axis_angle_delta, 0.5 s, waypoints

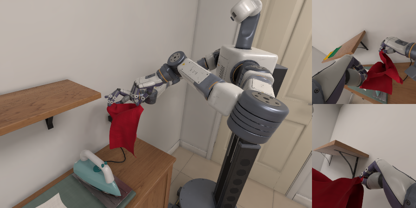R 674 161 368, 65 58 -49, 63 -5 78, 0, tips 13 42 125, 22 50 126, 4 50 126, -13 47 122, -28 88 110. L 516 256 446, 24 1 -97, -97 -6 -24, 0, tips 14 -46 122, 16 -59 125, 3 -57 125, -12 -52 122, -28 -54 109. Base. Camera 417 879 751, 4 -89 -45, -100 -7 5

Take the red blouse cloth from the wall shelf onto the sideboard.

right position: 5.2 3.5 -0.6; rotation: -0.90 -0.38 0.23 23.6; thumb: 0.7 3.9 -2.2; index: -0.3 -2.2 -1.1; middle: 0.1 -1.4 -0.8; ring: 0.0 0.0 0.0; little: 0.0 0.1 0.0
left position: -0.6 5.3 -9.8; rotation: 0.05 -0.19 -0.98 5.5; thumb: 0.6 -2.9 -1.7; index: 0.4 2.2 -0.9; middle: 0.2 1.0 -0.4; ring: 0.0 0.0 0.0; little: 0.0 0.0 0.0
base: 0.0 0.0 0.0
